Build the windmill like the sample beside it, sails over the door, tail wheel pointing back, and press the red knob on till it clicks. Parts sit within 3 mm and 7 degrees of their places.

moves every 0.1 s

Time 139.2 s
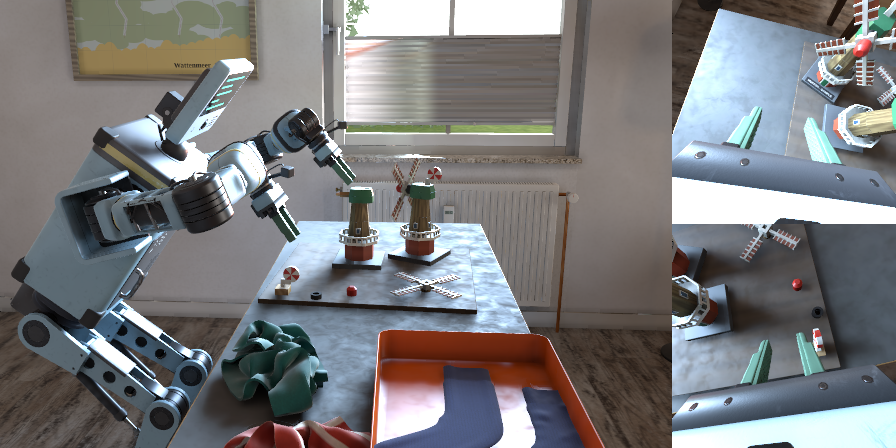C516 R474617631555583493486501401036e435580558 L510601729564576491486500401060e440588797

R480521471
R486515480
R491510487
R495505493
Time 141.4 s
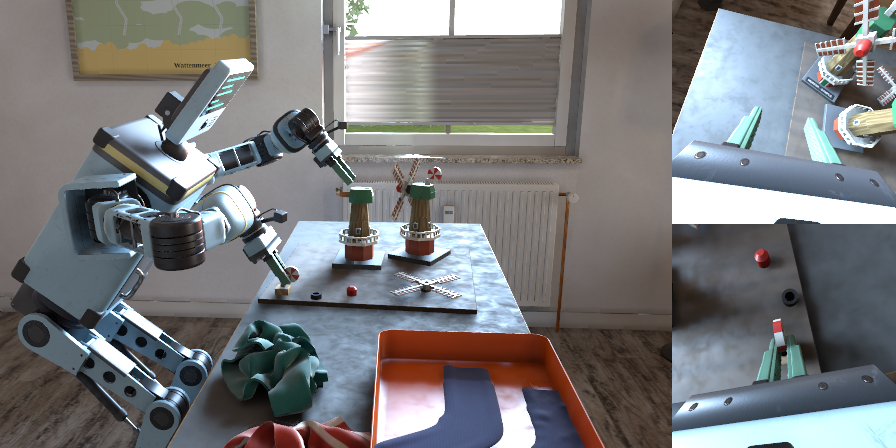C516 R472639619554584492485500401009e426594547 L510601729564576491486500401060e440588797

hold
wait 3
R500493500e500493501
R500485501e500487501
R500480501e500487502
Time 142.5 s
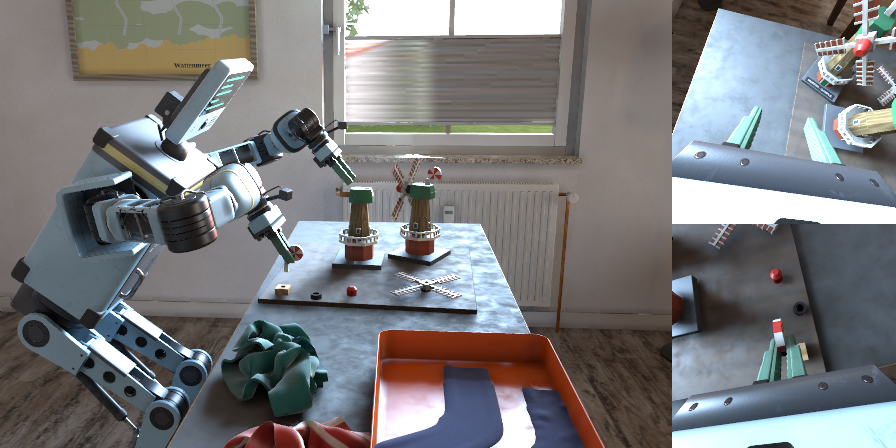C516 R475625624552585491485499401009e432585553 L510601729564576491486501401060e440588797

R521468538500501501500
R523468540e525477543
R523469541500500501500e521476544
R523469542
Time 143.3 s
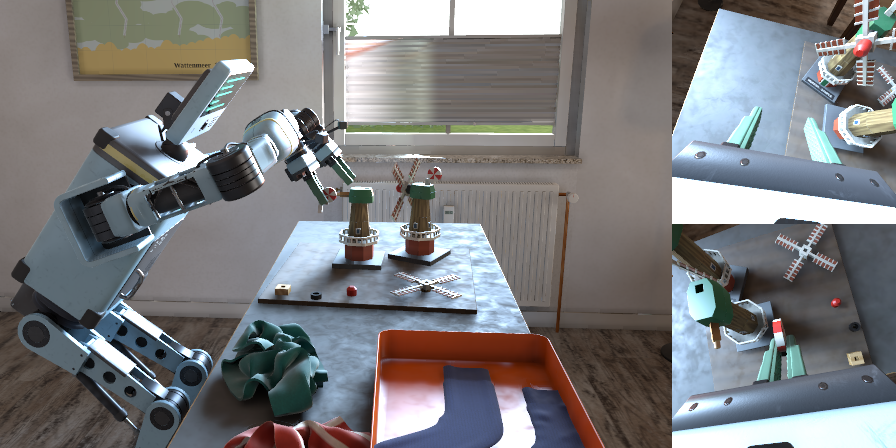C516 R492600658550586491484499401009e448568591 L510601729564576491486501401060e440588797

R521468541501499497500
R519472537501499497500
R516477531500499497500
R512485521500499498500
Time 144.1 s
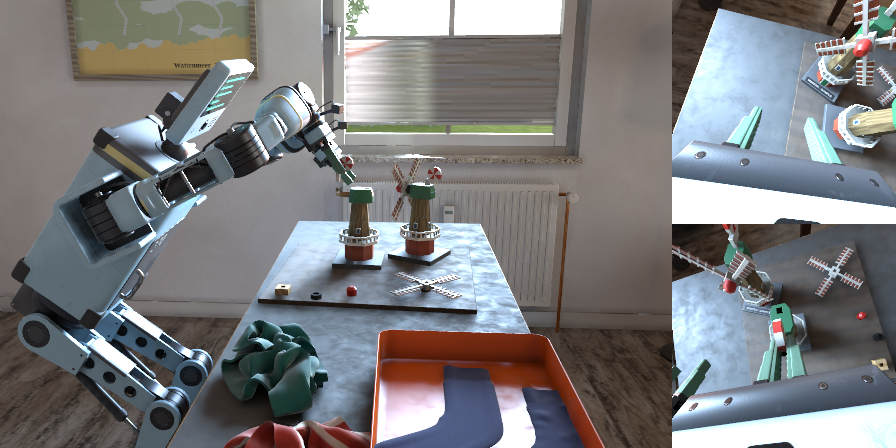C516 R503584679554584492486500401009e448561614 L510601729564576491486500401060e440588797

hold
hold
R509501499500500499500
R520501497
R530502496499499499500
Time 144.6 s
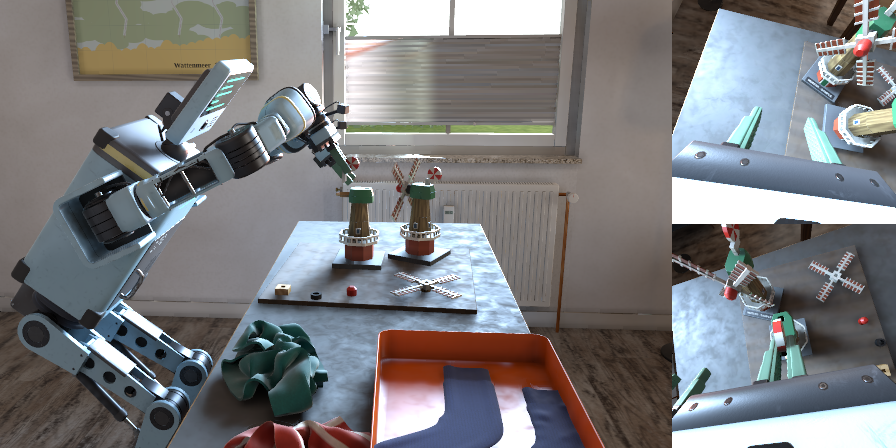C516 R509584678554584492486500401009e448562615 L510601729564576491486500401060e440588797

R536503495499499498500
R532504496
R524504497500499498500
R514505499
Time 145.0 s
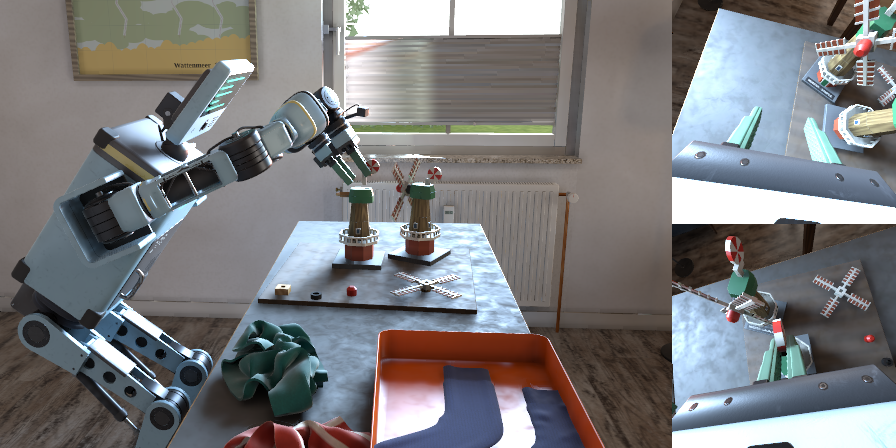C516 R521586677556582493488499401009e449565620 L510601729564576491486500401060e440588797

R506506500
R502506501
R502506501
R501508500
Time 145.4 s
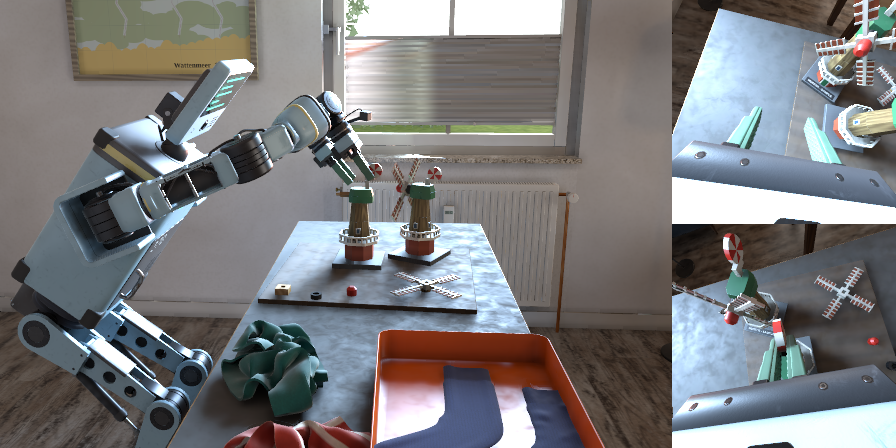C516 R522589677556582493488499401009e449566620 L510601729564576491486500401060e440588797

R500510500
R501512500
R500508500
hold
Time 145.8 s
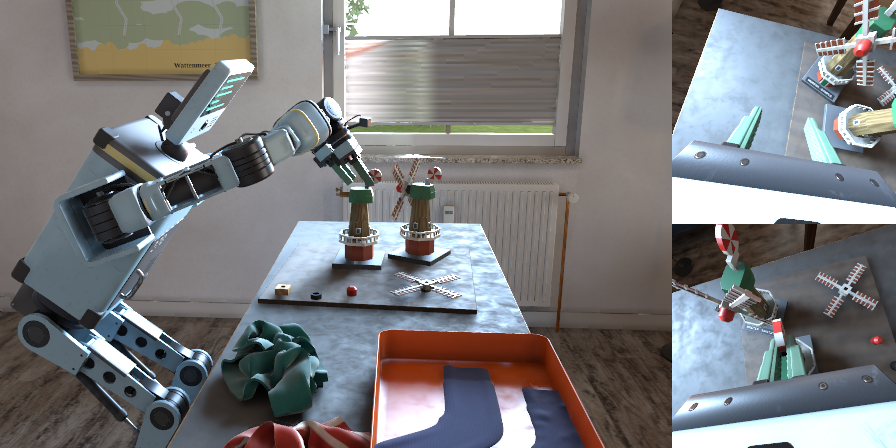C516 R522593677556582493488500401009e450568619 L510601729564576491486500401060e440588797

hold
hold
R500500500500500500515
hold
hold
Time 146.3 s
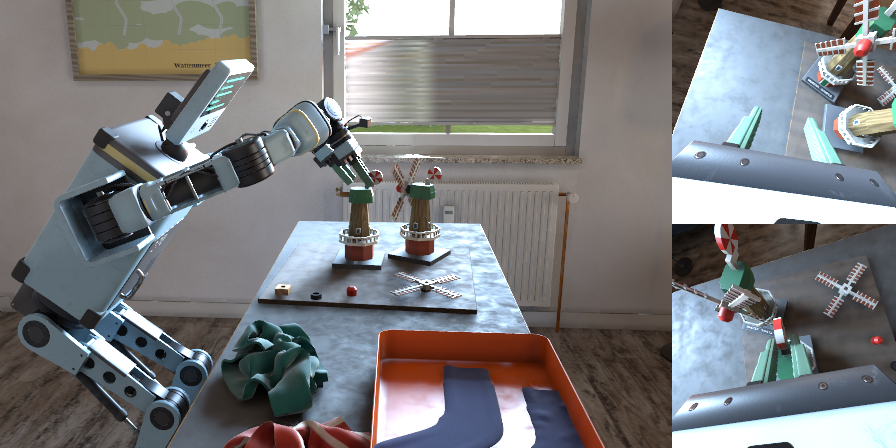C516 R522593677556582493488500401024e450568618 L510601729564576491486500401060e440588797

hold
R498496500
R493489501
R488482502
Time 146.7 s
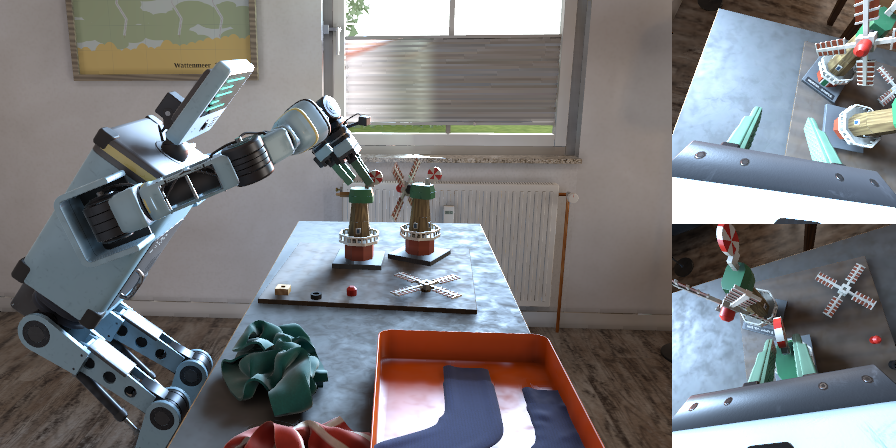C516 R522592677556582493488499401024e450567618 L510601729564576491486500401060e440588797

R484477502
R486473502
R490470502
R495472501
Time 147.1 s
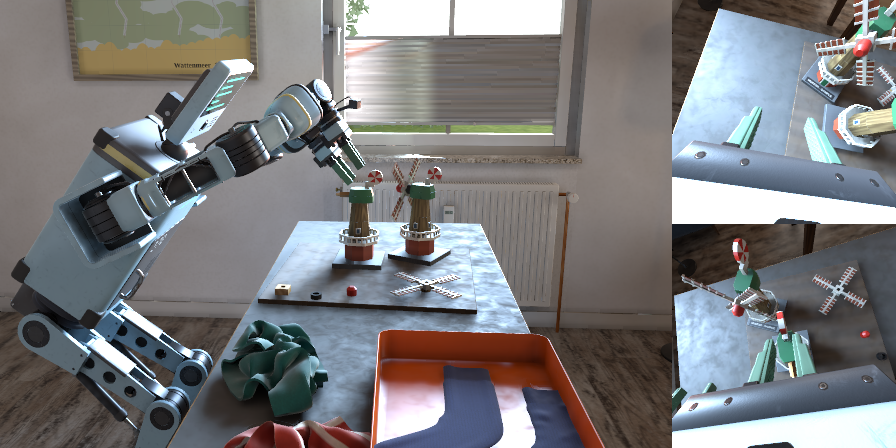C516 R516581678556582493488500401024e447561619 L510601729564576491486500401060e440588797

R500478499
R503486499
hold
hold
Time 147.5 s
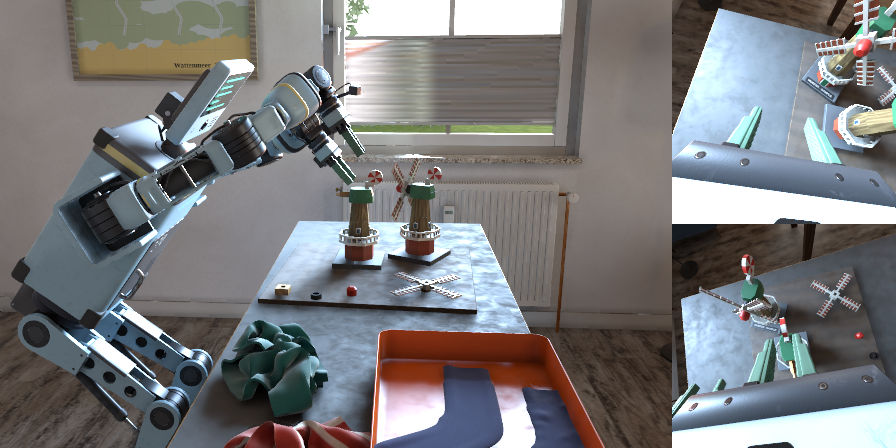C516 R515573678556582493488499401024e445558622 L510601729564576491486500401060e440588797

hold
R500497500 L500497500
R499490500e497489501 L499490500e504504496
R498481501500500499500e495480502 L499481500e507504493
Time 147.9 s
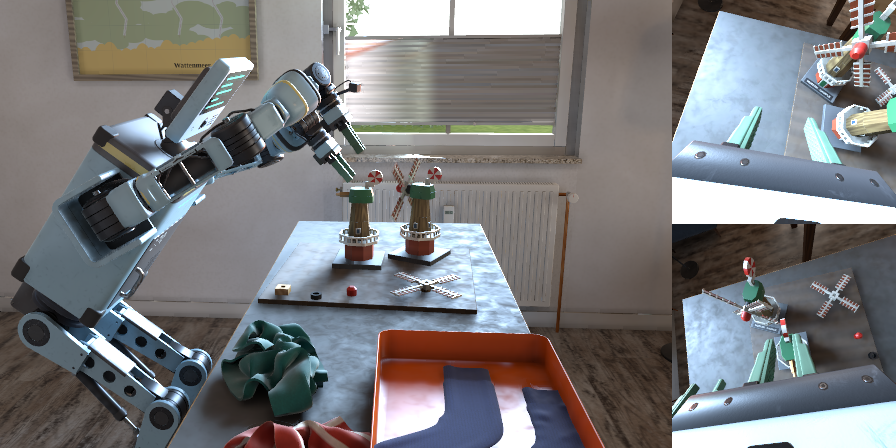C516 R515570678556582493488499401024e445556623 L510598729564576491486500401060e440588797

R499474501e494477504 L500476500e507500491
R500474500e494478507 L500474500e506495491
R501478499e495480505 L500478500e504492493
R500482499e497483503 L500482500501500499500e502492494
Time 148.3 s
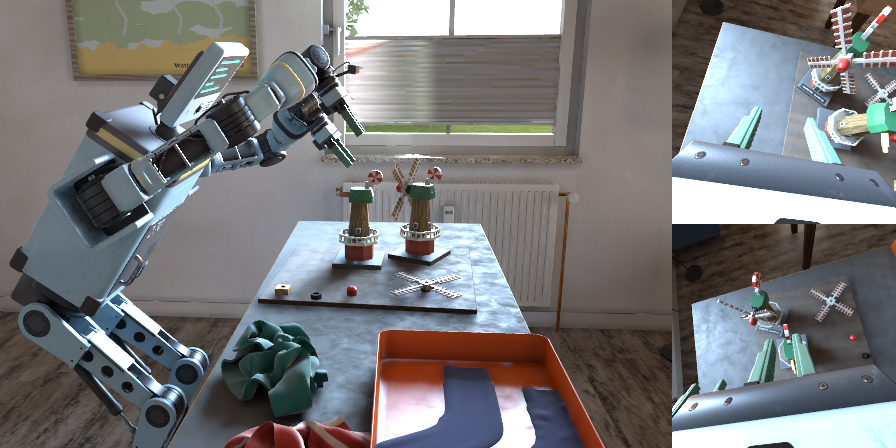C516 R515559678557582493488500401024e442546625 L510587729564576491486500401060e443586793

R500483500e497483503 L501484501e502493494
R501485500e498483503 L501486500500500500500e502494494
R502493500e500488500 L501493500500500501500e502497495
R501500500500500501500e501496499 Le501501497
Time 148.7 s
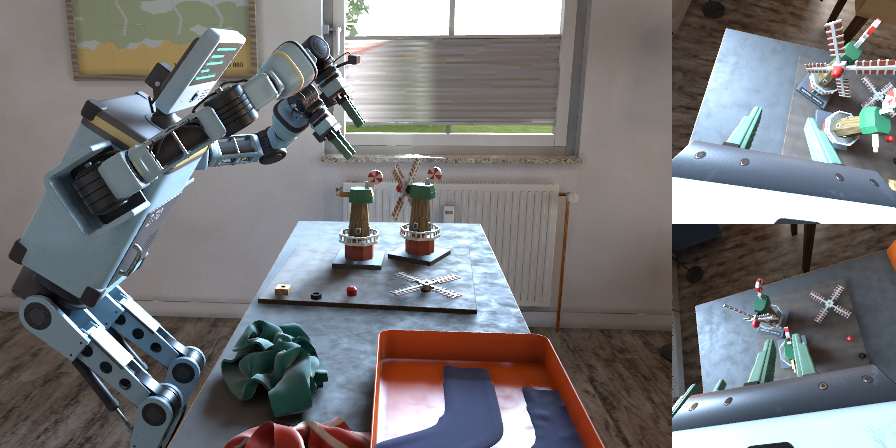C516 R515554678557582493488499401024e441540625 L510582729564576491486501401060e444584791

hold
hold
hold
L499500498500500500488
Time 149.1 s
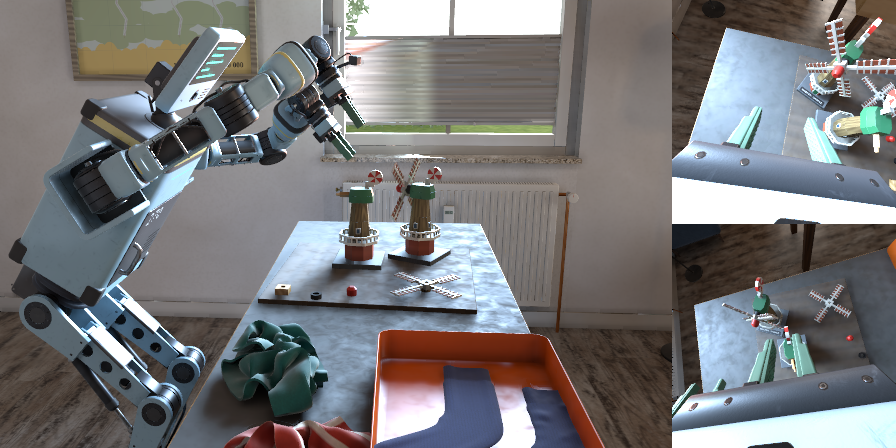C516 R515555678556582493488499401024e441540625 L510583729564576491486501401060e444585790

L496504490500502500500
L491509479500504501500
L487515467500507501500
L484519458500509501500
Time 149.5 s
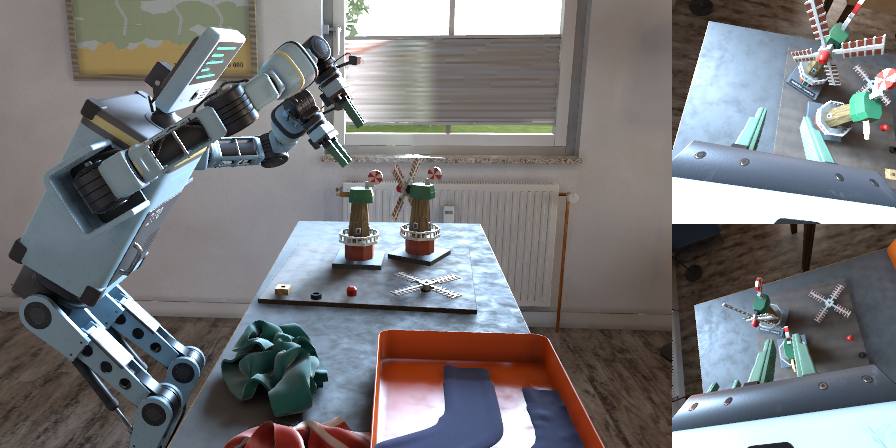C516 R515555678556582493488499401024e441540626 L506588718563577486478501402048e446587788

L484522453500510501500
L485523451500511500500
L485524451500511500500
L485524452500511501500
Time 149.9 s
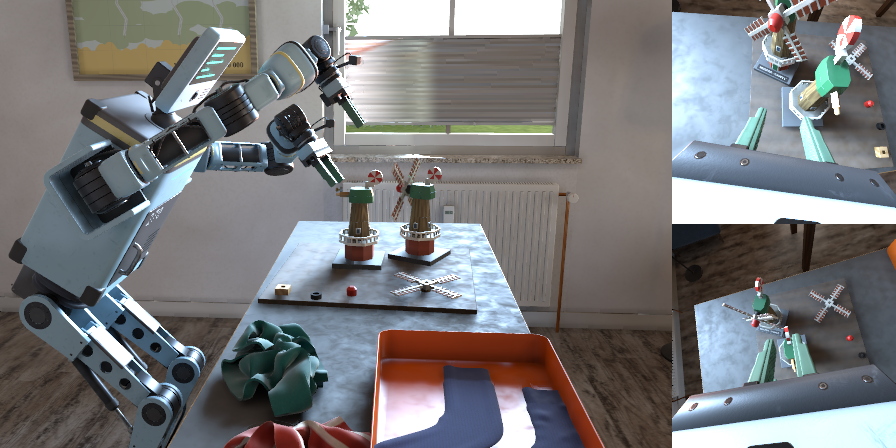C516 R515555678556582493488499401024e441540626 L499598698559577477463501407048e451592779

L486524452499511501500
L488524452499511500500
L489524451499512499500
L490523450499513499500
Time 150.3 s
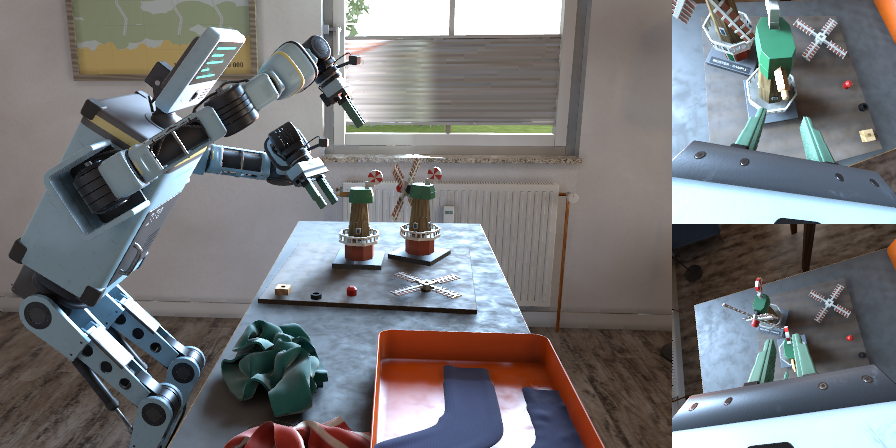C516 R515555678556582493488499401024e441540626 L494608676554577466447500415048e456598767

L491523450499514500500
L492522450499515499500e505510473
L494522449498516499500
L496521449498517498500
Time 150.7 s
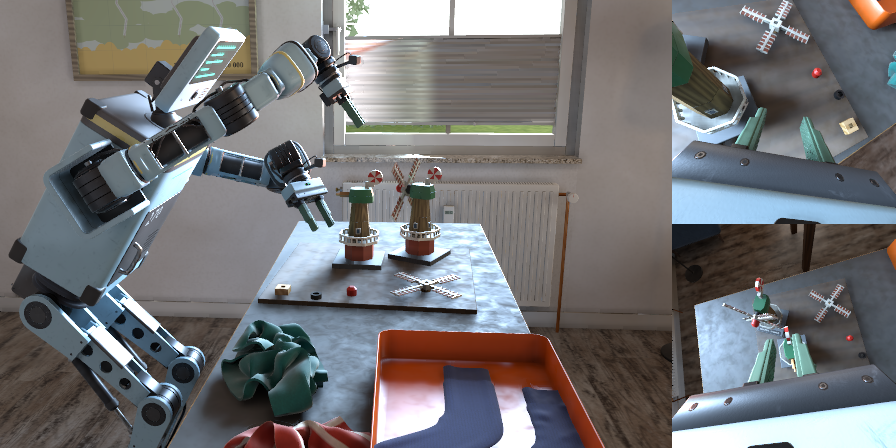C516 R515555678556582493488499401024e441540625 L490618654546576453429499429048e458603754

L497521449498517498500
L497520448497517498500
L498520448497518498500
L498519449497518498500
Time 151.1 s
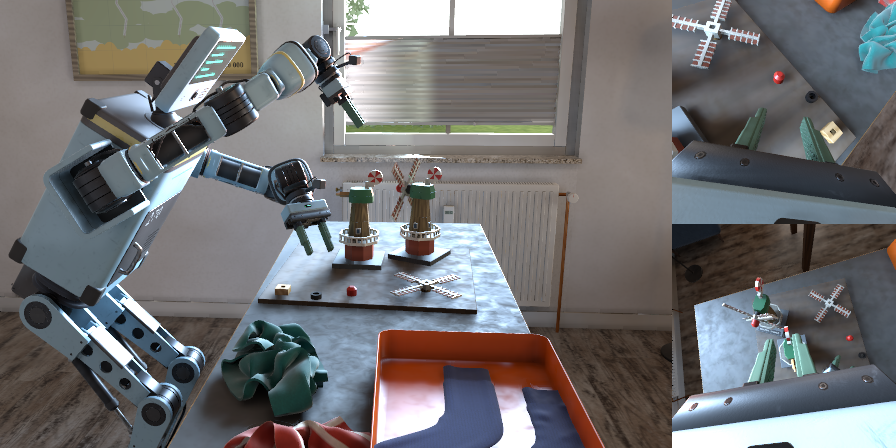C516 R515555678556582492488499401024e441540625 L489627632534573441413500450048e459608740

L498518452498517499500
L498516456498515499500
L499511468498511499500
L500507480498507499500
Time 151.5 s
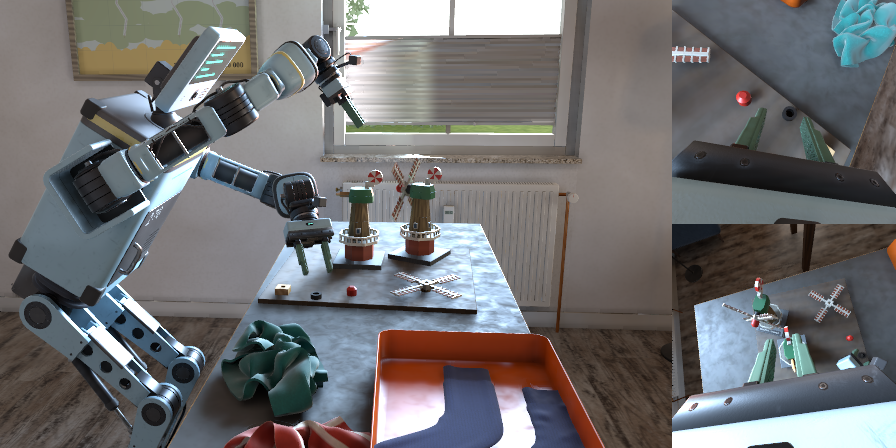C516 R515555678556582493488499401024e441540625 L488633615522571433405500468048e457610727

L501503491
hold
hold
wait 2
L497505494
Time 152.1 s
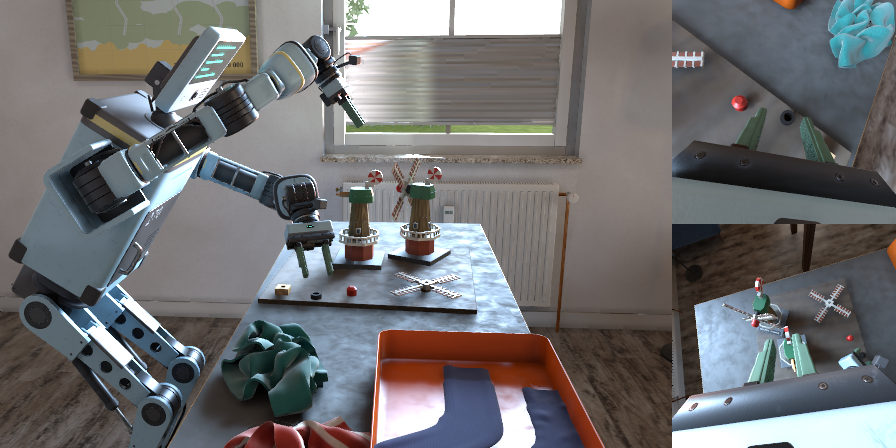C516 R515555678556582493488499401024e441540625 L488633614521571432405500470048e457610725

L494510488
L496517487
L500520490
L502519493
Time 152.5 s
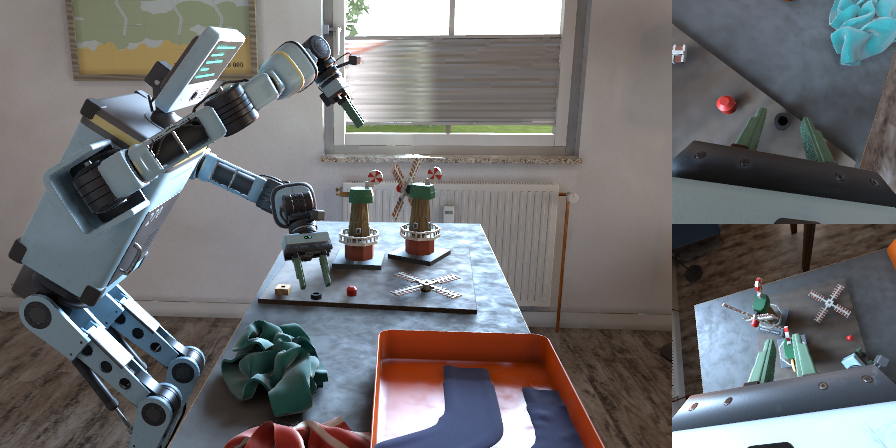C516 R515555678556582493488499401024e441540625 L487640609521571433405500470048e455613720

L502514495
L501508498
L500502499
hold
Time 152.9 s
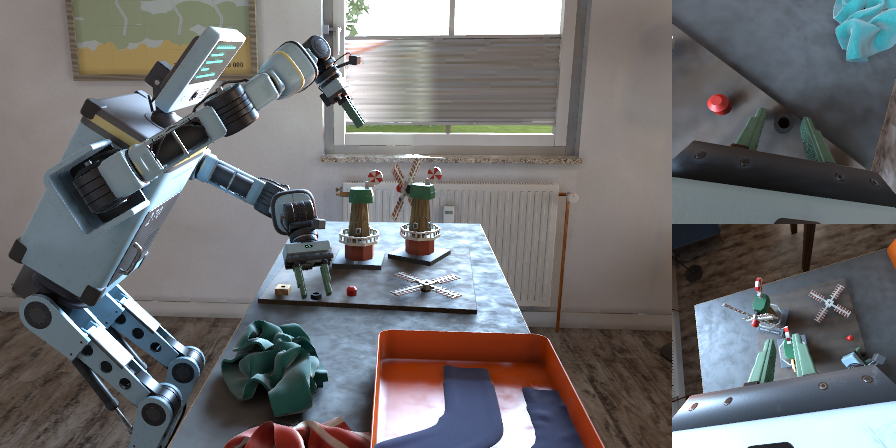C516 R515555678556582493488499401024e441540625 L487644607521570432405500469048e454614719

L500499500500500500461
hold
hold
hold
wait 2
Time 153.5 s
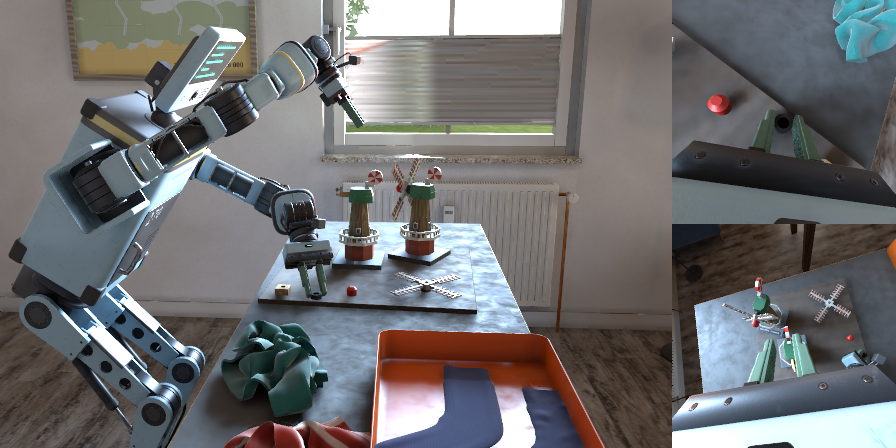C516 R515555678556582493488499401024e441540625 L487643607521570432405500469025e454614719

hold
hold
R503507495500500499500 L500491500
R507516488500500498526 L500482500500500499500
R512528479500501498500 L501485499501502496500
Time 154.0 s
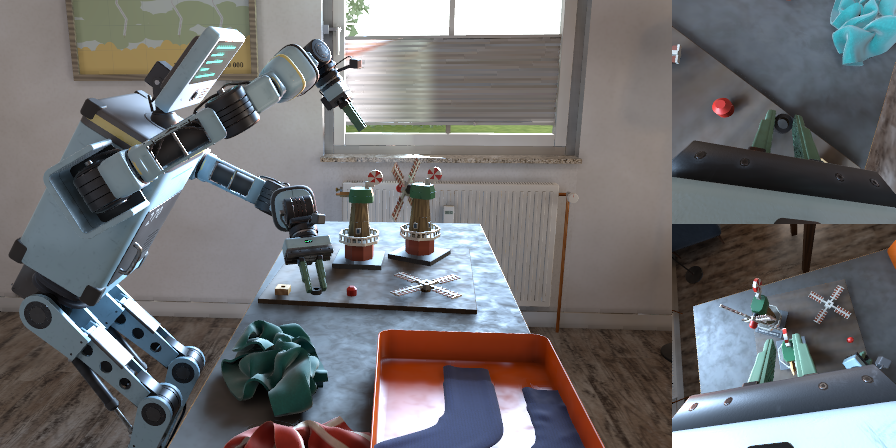C516 R517558676557582493488500401031e443541621 L487639608522570432405500470024e455612719

R515536473500501498500 L501494500501504492500
R517541470500500497500 L501496501500505488500
R518542469500500497500 L501495502500506485500
R518542468500500497500 L501494503500507484500
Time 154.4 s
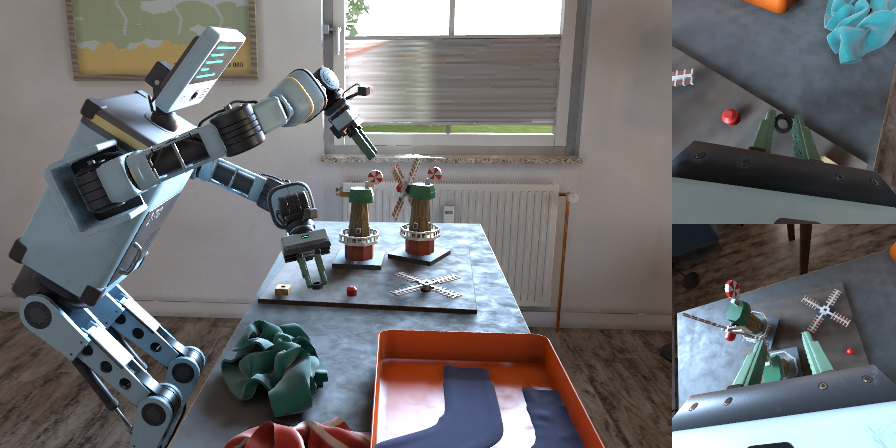C516 R524574663561579492487500401050e447550606 L488637608529566431404517476024e456611721

R518541468500500497500 L500494505500508483500e504496513
R518541468500500497500 L500493508500508483500
R518542469499500497500 L498492509500508484500
R517542469499500497500 L498492512500508484500
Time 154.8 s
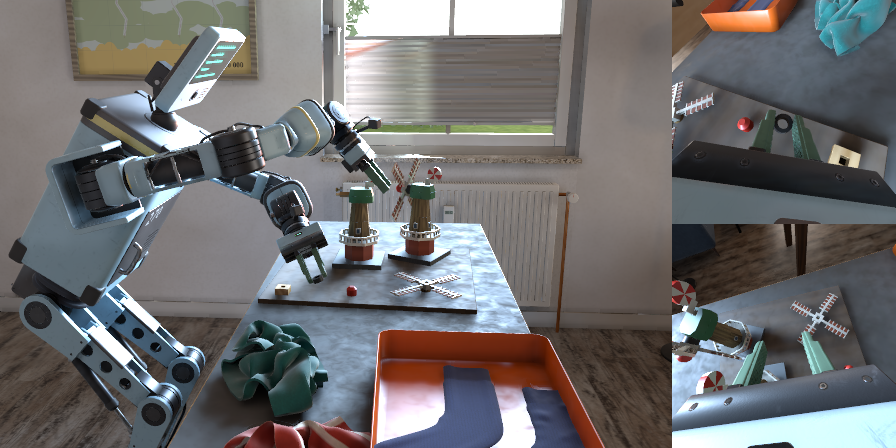C516 R532592649565576491487500401050e449560594 L487634611536558427409540487024e457610728

R517542469 L497491516499508483500
R517542469500500498500 L496489520499508483500
R518542470500501498500 L494488525499508484500
R517542470500501498500 L492486532498508484500
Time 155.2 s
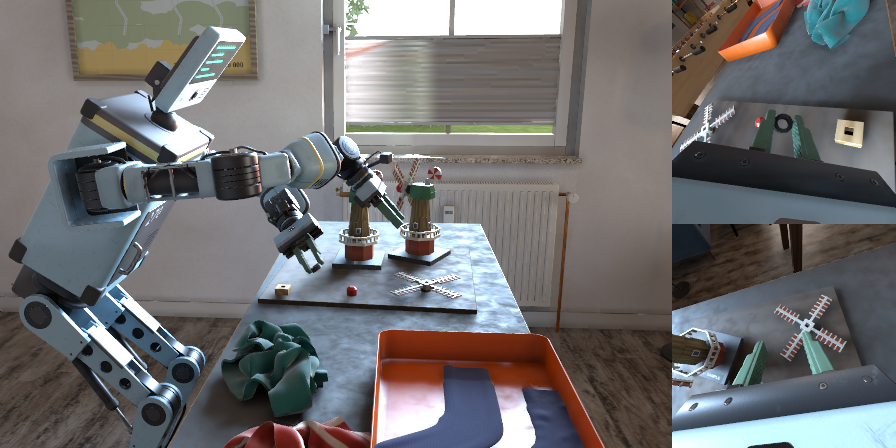C516 R540610636567574491486500401050e449571586 L486629619540547422421562497024e458611740

R517542469500500498500 L490485539498508484500e496497548
R516538470500500498500 L489483545498508484500e493493553
R514533474 L490481547499508484500e489491554
R510523482499500499500 L493481547501507484500e485492551
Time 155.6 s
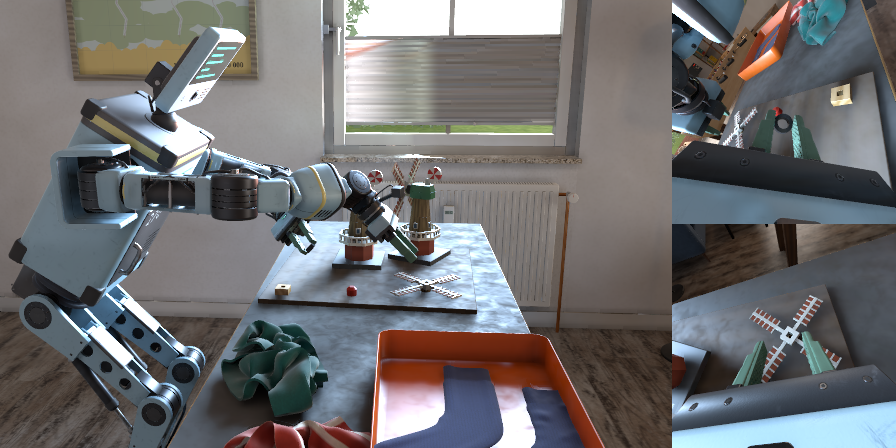C516 R547627624568572490485501401050e448581582 L481622638541535416439579503024e454609762

R506514489 L496481544503505483500e483493546
R503506495 L499481540504504483500e483494539
L502482536506503483500e485490533
L505483532508501483500e489483527
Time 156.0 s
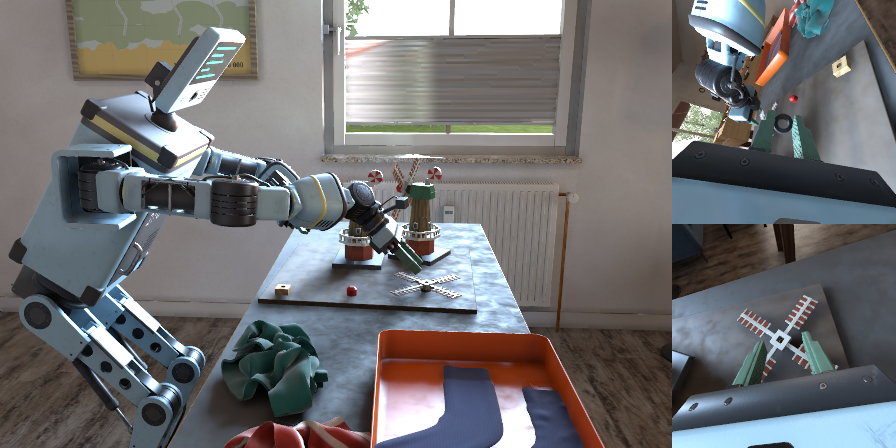C516 R549631620569572490486500401050e448583582 L481614656544529415461592512024e447605780

L508483529509499484500e491479524
L511483531509499484500e489475524
L513480535509499484500
L515478540509498485500
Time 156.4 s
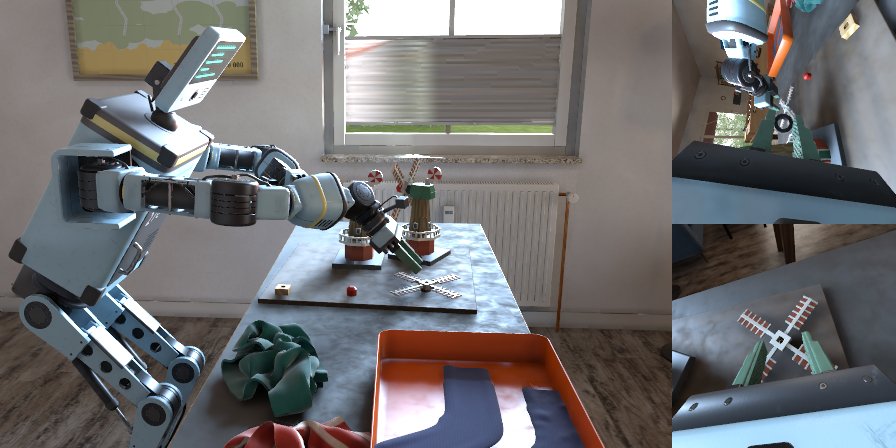C516 R549631620569572490486500401050e448583582 L484607668551528419482596522024e442595791

L516477543509497486500
L517478542508497488500
L515481537507498490500
L511486527505498493500e484484514
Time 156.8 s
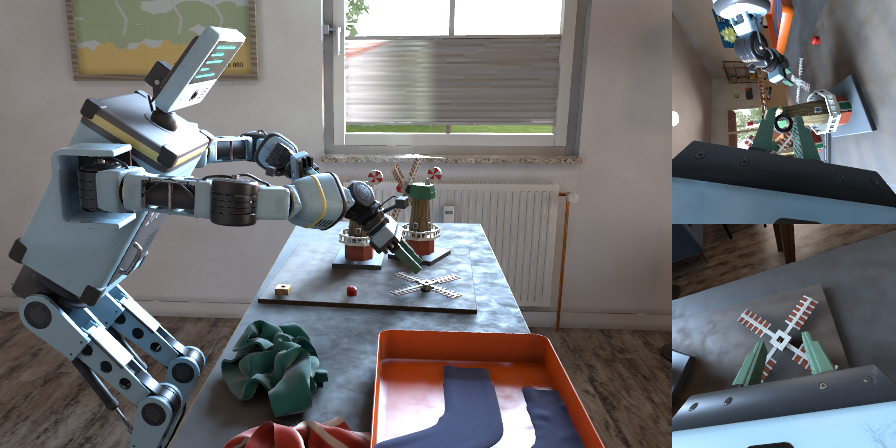C516 R549631621569572490486500401050e448583582 L491598686560527425500594534024e432585802

L507491517503499496500e490488508
R500500500 L503496507
L501499502
L501500500500499500500
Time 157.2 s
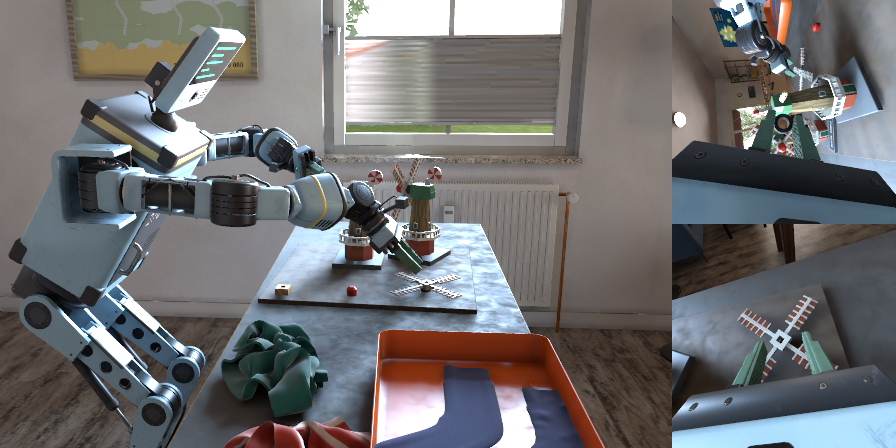C516 R549631621569572490486500401050e448583582 L493595692562527426505592538024e429582804

hold
hold
hold
R505507504 L499503492500501500500
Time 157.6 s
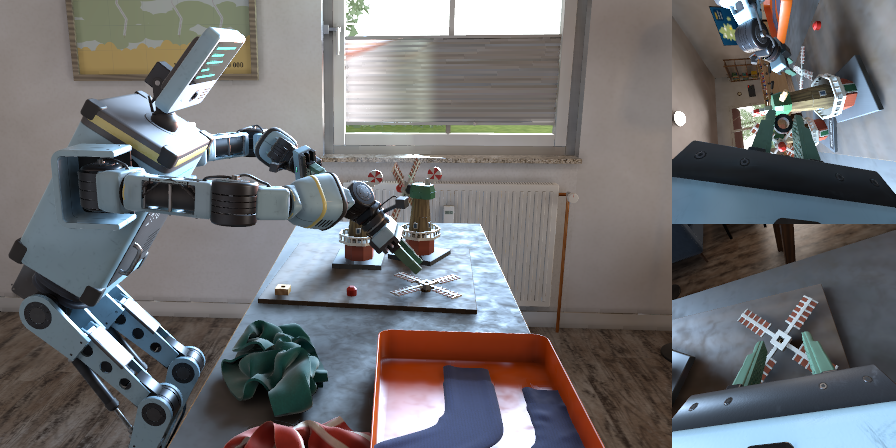C516 R549631621569572490486500401050e448583582 L494595692563527427504592538024e430582804

R511514507 L499506484
R512520505 L499510476
R510521501 L499510472500501500500
R507518499 L500509474
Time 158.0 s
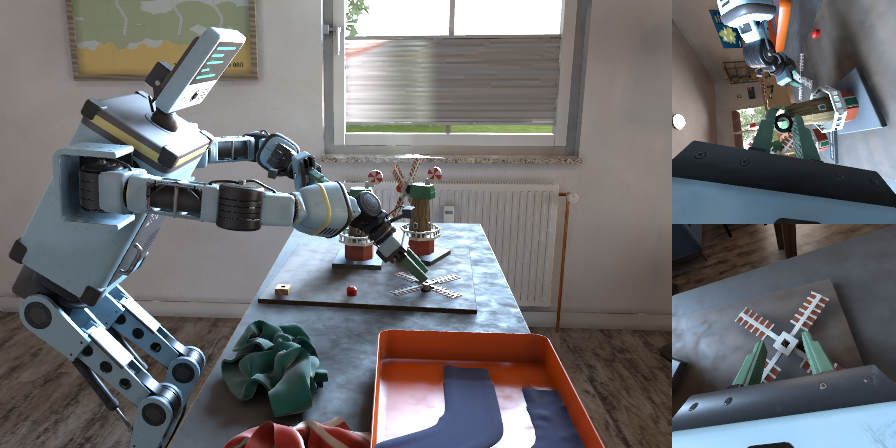C516 R553638622569572490485500401050e450588588 L493598683562527426505592538024e437587798

R505513499 L503507481
R503507500 L504504489e509501491
R501503500500500500474 L505502495
L505500497
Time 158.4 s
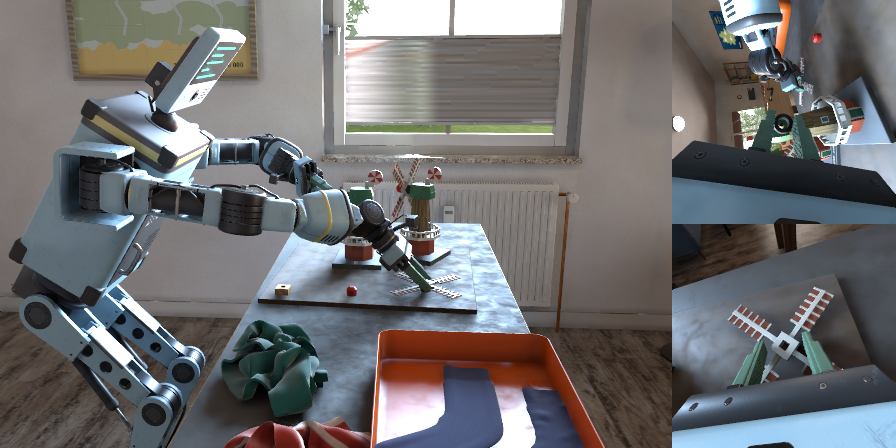C516 R555642622569572490485500401045e450590591 L495600677561527426505593538024e441588793

L506501498
L507501499
L506500500
L505500500
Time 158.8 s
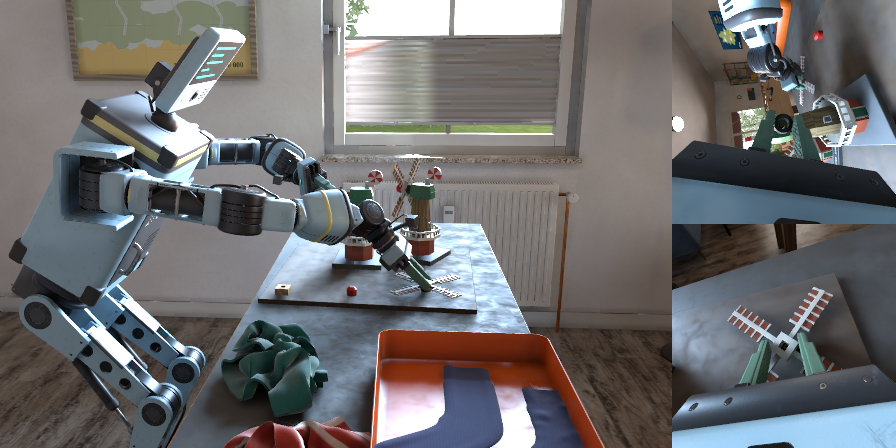C516 R555642622569572490485500401038e450590590 L497600676561527426505593538024e442588792

L506500500
L509500499
L512500498
L515501498
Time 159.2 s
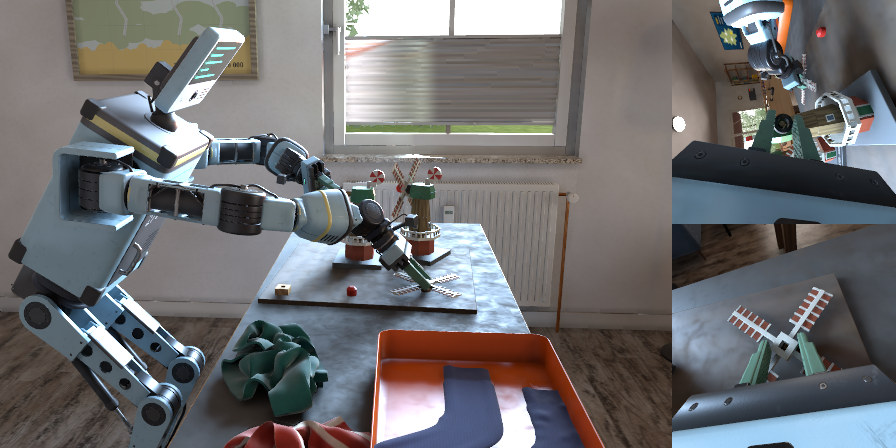C516 R554642622569572490485500401038e450590591 L500600676561527425506593537024e443588791

L515502499
L511501501
hold
L505505501501499501500
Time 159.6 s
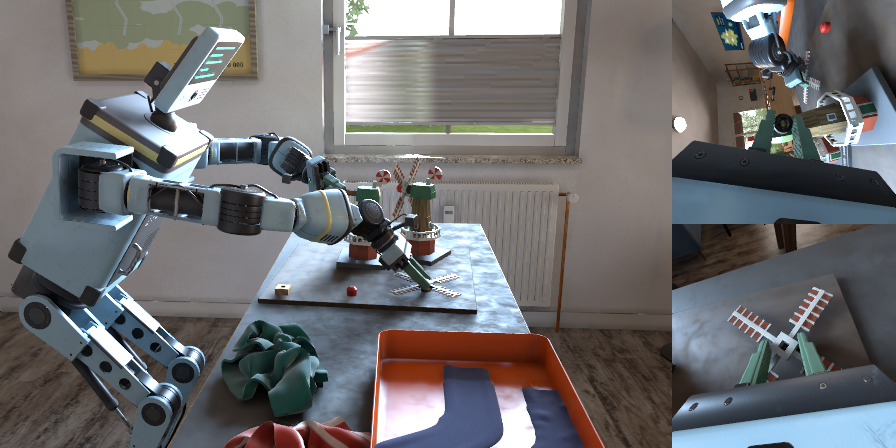C516 R554642622569572490485500401038e450590590 L503599675561526425506593537024e444587790

L504505501
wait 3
R502501500
hold
hold
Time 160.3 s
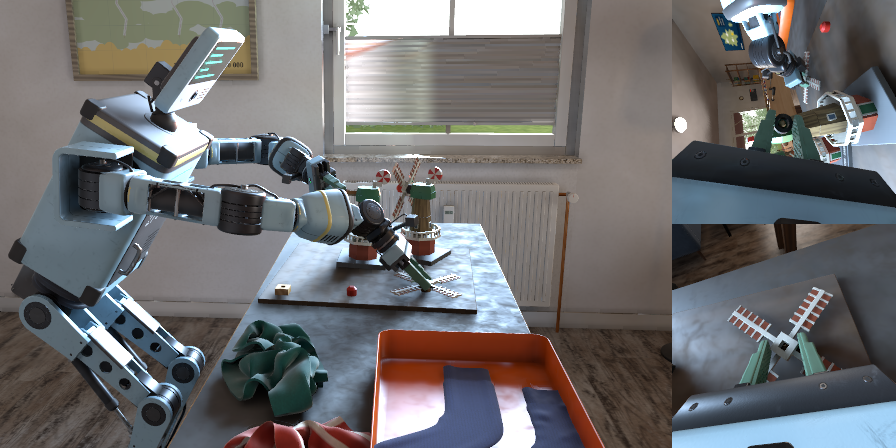C516 R555642622569572490485500401038e450590591 L503599675561526425507593537024e444587790

hold
L502505501
L500505501
L499504501
L498503501
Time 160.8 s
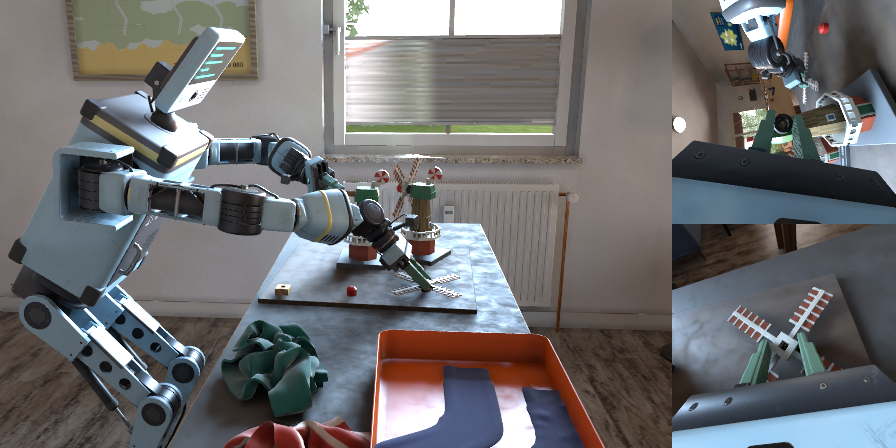C516 R555642622569572490485500401038e450590591 L502600675561526425506593537024e444587790

L497502501
L497500501
L496499500
hold
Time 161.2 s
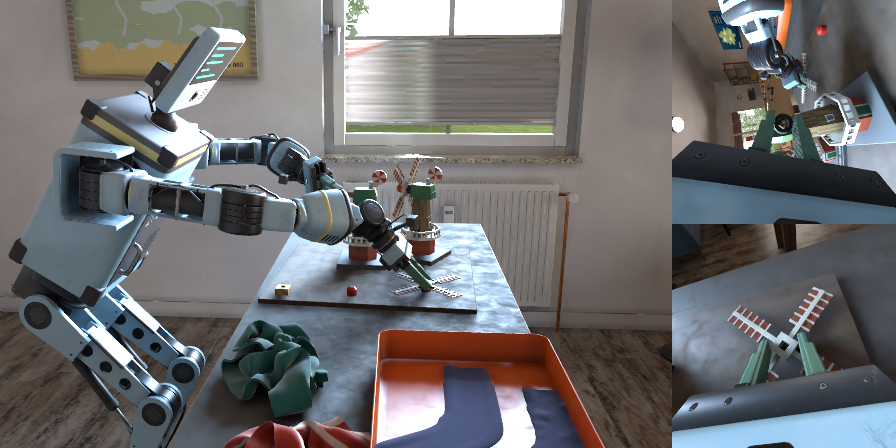C516 R555642622569572490485500401038e450590591 L501600675561527426505592538024e444588791

L498500500
hold
hold
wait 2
L501501501
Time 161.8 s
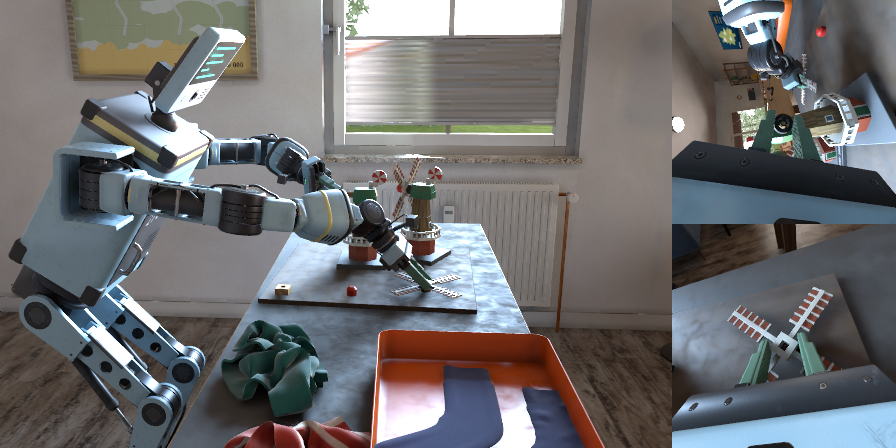C516 R555642622569572490485500401038e450590591 L500600675561527426505592538024e444588791

hold
L502501500
L504500499
L506500499
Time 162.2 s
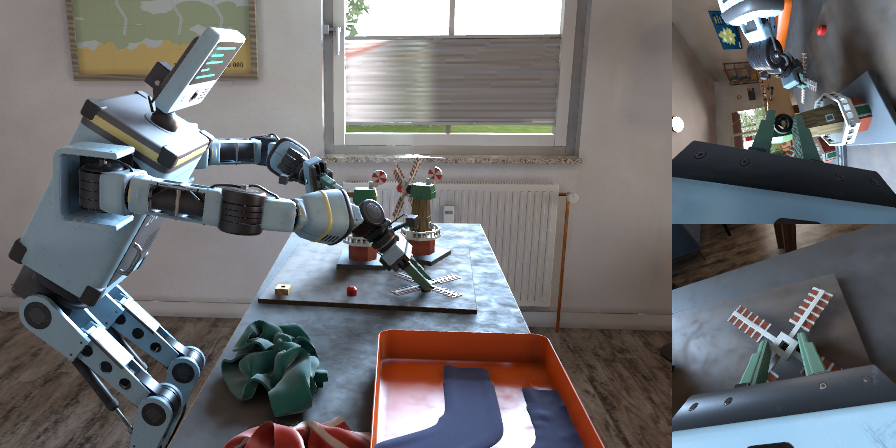C516 R555642622569572490485500401038e450590591 L501600675561527426505592538024e444588790

L507500499
L508500499
L509500499
L510500499e503495497
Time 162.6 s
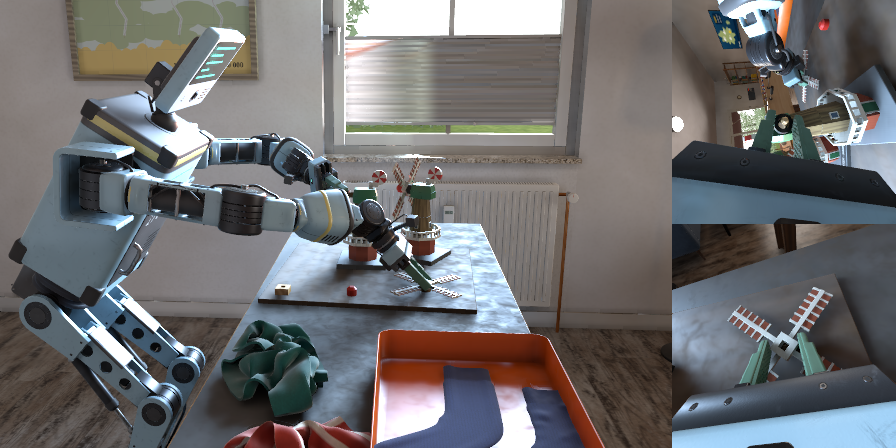C516 R555642622569572490485500401038e450590591 L505600675561527426505592538024e445587789

L509500499
hold
hold
hold
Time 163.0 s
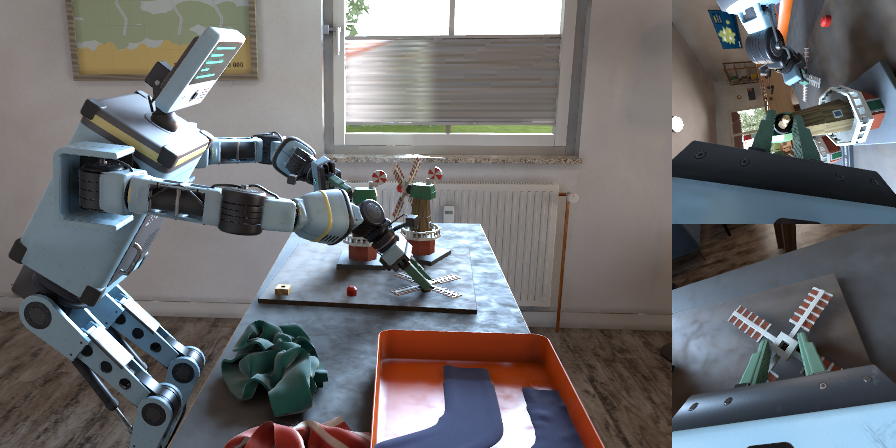C516 R555642622569572490485500401038e450590591 L507600675561527426505592538024e446586788

L501500500500500500514
hold
L500500500
hold
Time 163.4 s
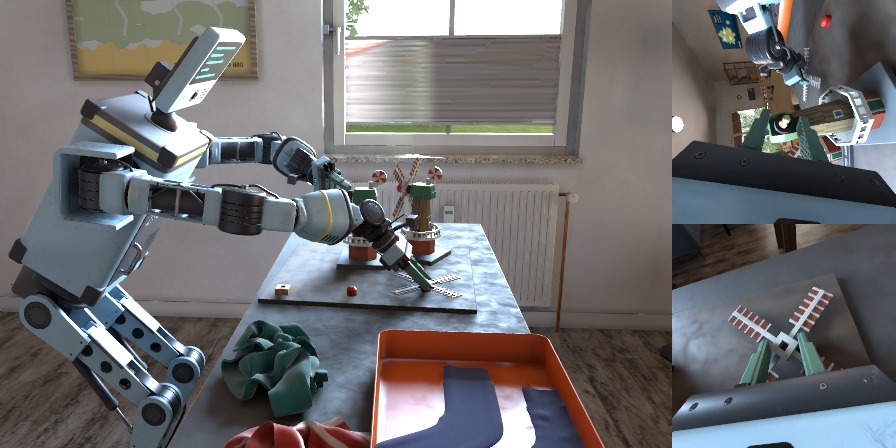C516 R555642622569572490485500401038e450590591 L507600674561527426505592538038e446586788

R500495501 L497499504
R500486501 L492497510
R500480500498498499500e501486496 L487494516
R500483499494495500500 L483492521
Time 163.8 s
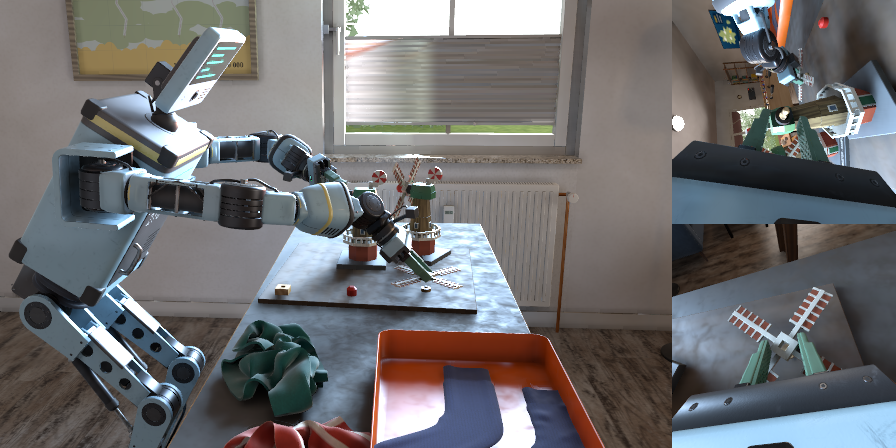C516 R555636622570571490488498401038e450587590 L503598680561527426505592538038e442585792

R499484499491491501500 L479491525
R498483500489489502500 L476489529
R497480501488488501500 L474488534
R495479502487487501500 L472488538499501500500
